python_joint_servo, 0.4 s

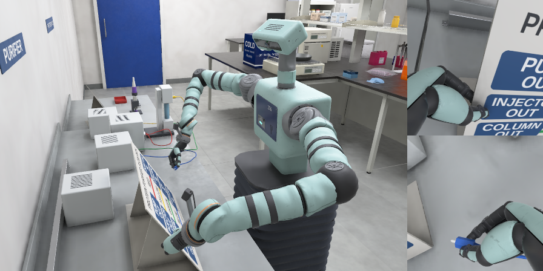R joints 70 76 -97 124 -142 28 -32, 409 -146 928, 2 90 -45, 60 -37 -71, 1, tips 13 31 105, 14 51 106, 6 37 52. L joints 44 85 -51 84 -70 59 -158, 499 381 1002, -12 -82 -56, -82 -24 52, 0, tips 14 -35 105, 15 -45 106, 6 -38 53. Torso joints 297. Base. Camera 585 1053 1582, -22 -89 -39, -97 23 1
right.servo_j([1.230, 1.319, -1.687, 2.169, -2.475, 0.490, -0.560])
right.gripper.move(0.001)
right.move_thumb(0.013, 0.031, 0.105)
right.move_index(0.014, 0.051, 0.106)
right.move_middle(0.006, 0.037, 0.052)
left.servo_j([0.762, 1.485, -0.882, 1.468, -1.222, 1.028, -2.754])
left.gripper.move(0.000)
left.move_thumb(0.014, -0.035, 0.105)
left.move_index(0.015, -0.045, 0.106)
left.move_middle(0.006, -0.038, 0.053)
torso.move(0.297)
base.move(0.000, 0.000, 0.000)

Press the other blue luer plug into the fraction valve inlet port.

right.servo_j([1.153, 1.315, -1.613, 2.195, -2.464, 0.567, -0.394])
right.gripper.move(0.000)
right.move_thumb(0.014, 0.038, 0.103)
right.move_index(0.014, 0.044, 0.104)
right.move_middle(0.006, 0.037, 0.053)
left.servo_j([0.747, 1.487, -0.870, 1.397, -1.194, 1.081, -2.848])
left.move_thumb(0.016, -0.050, 0.099)
left.move_index(0.017, -0.030, 0.099)
